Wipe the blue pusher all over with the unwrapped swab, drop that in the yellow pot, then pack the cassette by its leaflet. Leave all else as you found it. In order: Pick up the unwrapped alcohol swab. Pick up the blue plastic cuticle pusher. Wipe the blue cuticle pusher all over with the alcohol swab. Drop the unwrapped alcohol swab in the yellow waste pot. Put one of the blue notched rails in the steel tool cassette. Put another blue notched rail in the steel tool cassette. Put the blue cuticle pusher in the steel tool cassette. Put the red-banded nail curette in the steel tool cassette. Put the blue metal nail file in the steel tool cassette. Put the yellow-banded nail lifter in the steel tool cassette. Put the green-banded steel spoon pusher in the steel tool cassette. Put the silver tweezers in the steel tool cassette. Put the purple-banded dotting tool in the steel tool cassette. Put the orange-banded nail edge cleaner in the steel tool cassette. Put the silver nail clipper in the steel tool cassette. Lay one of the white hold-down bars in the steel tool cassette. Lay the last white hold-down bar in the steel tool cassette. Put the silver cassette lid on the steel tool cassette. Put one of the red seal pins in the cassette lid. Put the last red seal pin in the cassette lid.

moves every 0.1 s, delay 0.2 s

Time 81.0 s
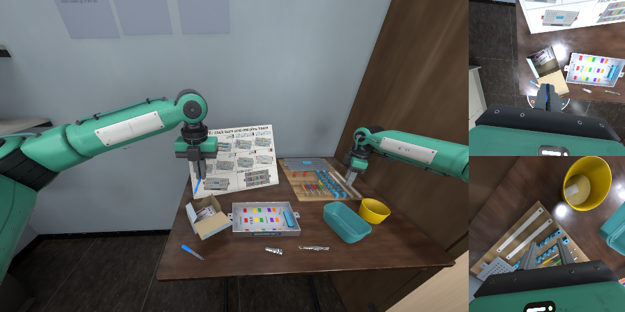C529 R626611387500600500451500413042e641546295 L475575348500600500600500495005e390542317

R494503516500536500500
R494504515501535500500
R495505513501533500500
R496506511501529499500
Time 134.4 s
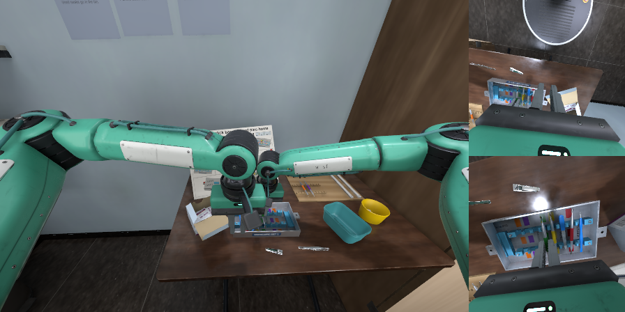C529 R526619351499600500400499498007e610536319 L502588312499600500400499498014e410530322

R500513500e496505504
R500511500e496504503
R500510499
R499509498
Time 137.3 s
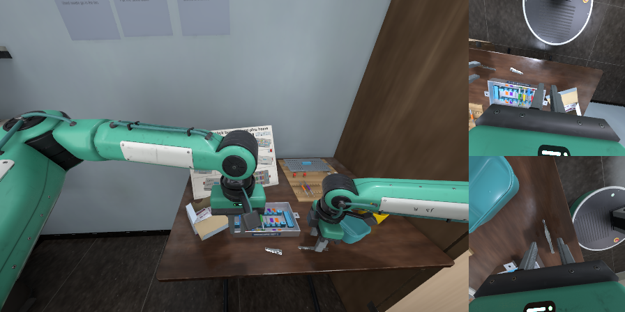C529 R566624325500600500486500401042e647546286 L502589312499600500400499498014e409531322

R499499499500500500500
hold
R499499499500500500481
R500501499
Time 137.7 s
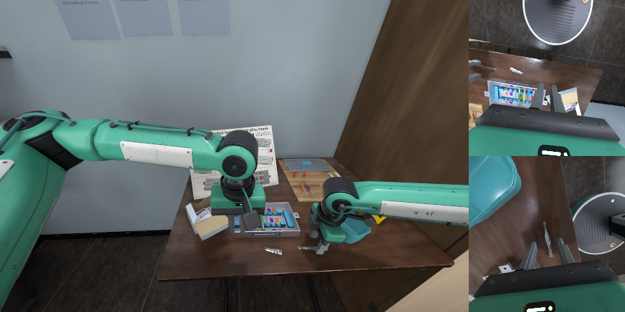C529 R566625325499600500491500400042e648547285 L502589312499600500400499498014e410531322

R500504498
R499505498500500499500
R499505498
R500505498e499498502
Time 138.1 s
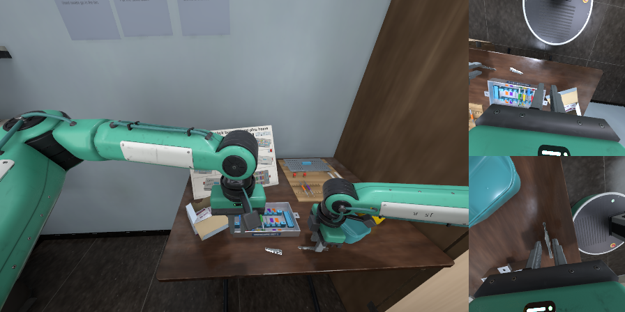C529 R566626325499600500491500400023e648548285 L502589312499600500400499498014e410531322

R500505498
R499504499
R499505499
R499505499
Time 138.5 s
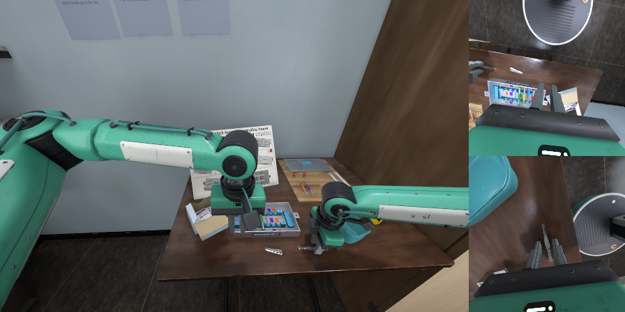C529 R567629324500600500491500400023e647548286 L502589312499600500400499498014e410531322

R499505499
R499504499
R499499499
hold
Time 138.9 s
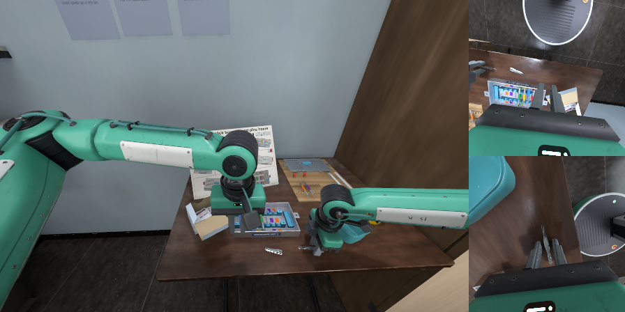C529 R566631324500600500491500400023e647549287 L502589312499600500400499498014e410531322

hold
hold
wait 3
R500499499500500500477
hold
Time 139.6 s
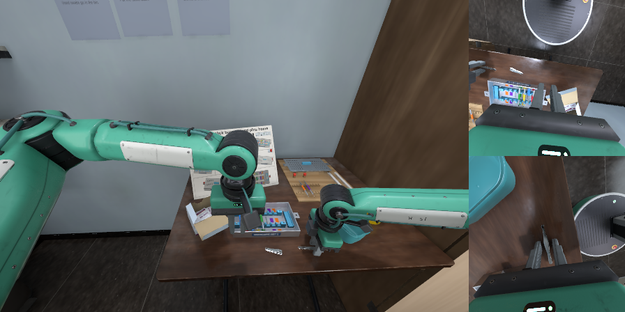C529 R566631324500600500491500400022e647549287 L502589312499600500400499498014e410531322

hold
hold
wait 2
R499488500
R499478499500499500500
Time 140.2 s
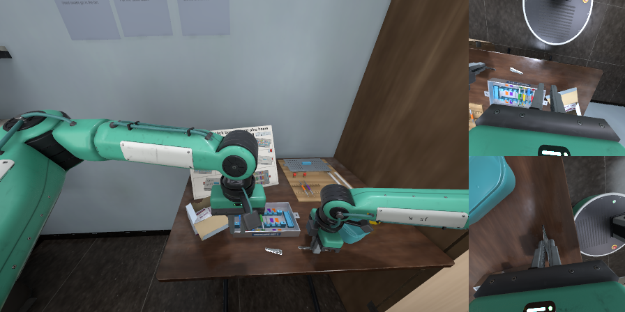C529 R567631324500600500491500400008e647549286 L502589312499600500400499498014e410531322

R499474499500495500500
R498476500500489499500
R492480505500480499500
R485485510500472500500e489489515
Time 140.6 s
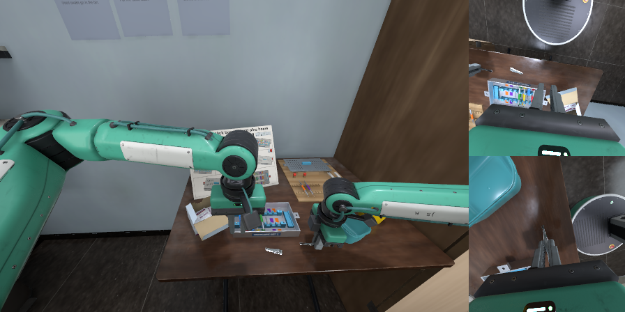C529 R567624324500600500494500400008e648547285 L502589312499600500400499498014e410531322

R478491516500468500500e482488524
R473496520500466500500e478492530
R470499522500465500500e474495533
R470499522501465500500e473495531
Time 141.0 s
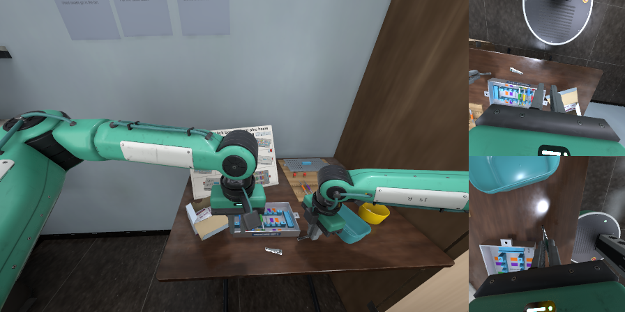C529 R561617329500600500531500405008e643542290 L502588312499600500400499498014e410531322

R471499522501466500500e474497528
R471499522500466501500e472499527
R470499522500465501500
R470499522501466500500
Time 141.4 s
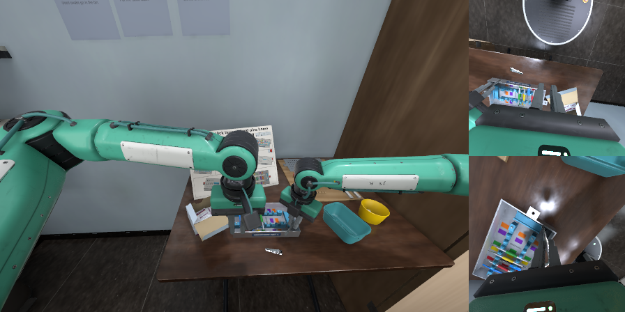C529 R550618337500600500569500428008e632540303 L502589312499600500400499498014e410531322

R472500520501468500500
R475502518500470500500
R482504513500476500500
R489506508501484500500e488504509
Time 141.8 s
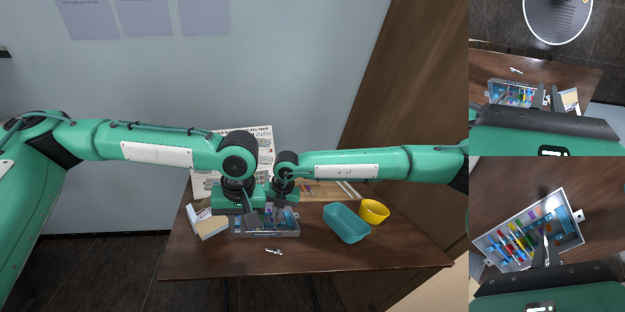C529 R537618348500600500597500476008e621541314 L502588312499600500400499498014e410530322

R494503503501492500500e493502505
Re497500502
hold
hold
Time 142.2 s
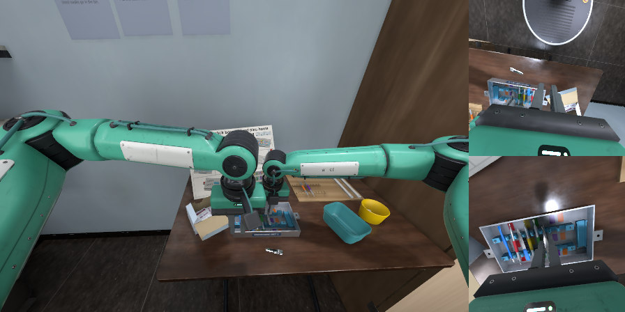C529 R531620352500600500600500502008e615542318 L502588312499600500400499498014e410530322

R501507499500500500500
R501515499
R501518499499500500500
R500515499
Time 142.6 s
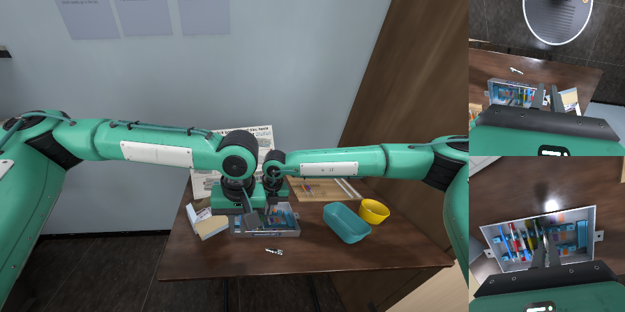C529 R531621352500600500600500502008e615543318 L502588312499600500400499498014e410530322

R500508499
R499502499500500500510
R499499499500500500504
hold
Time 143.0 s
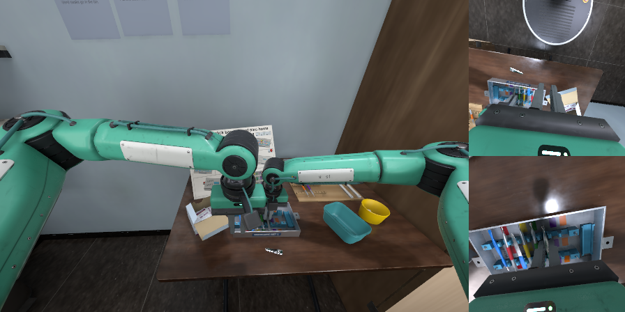C529 R532627352500600499600500502008e615546319 L502588312499600500400499498014e410530322

hold
hold
hold
R500487499
R501477500500500500530
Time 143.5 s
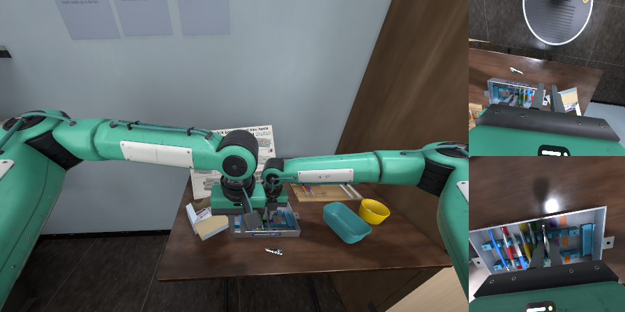C529 R532627352500600499600500502012e615546319 L502588312499600500400499498014e410530322

R507475504
R516480510e509490492
R530488521501500500500
R542495530
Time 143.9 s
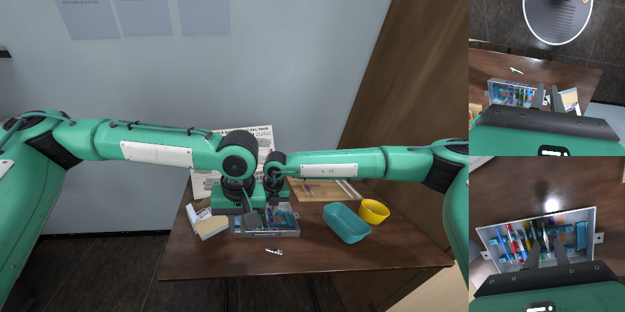C529 R533620353500600499600500502040e617543317 L502588312499600500400499498014e410530322

R549499534
R550499535
R550499535e511505492
R550499535501499499500e508504494
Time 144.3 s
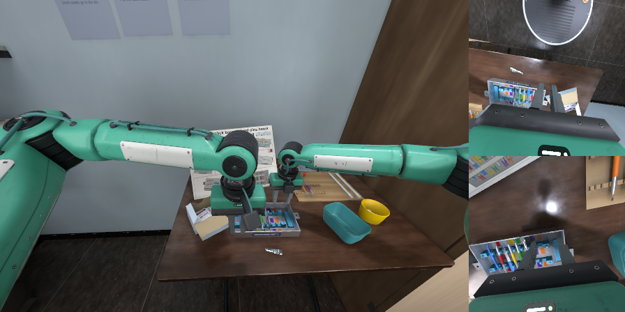C529 R546617363499600500600501502042e624544312 L502589312499600500400499498014e410531322

R550499536e505506497
R549499535e502507500
R544499531e499506502
R537498526e496505505
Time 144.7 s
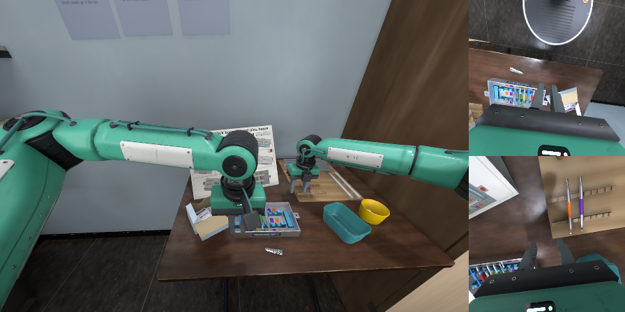C529 R571617380499600500600501503042e629546308 L502589312499600500400499498014e410530322

R526498519
R515498512
R507499505
hold
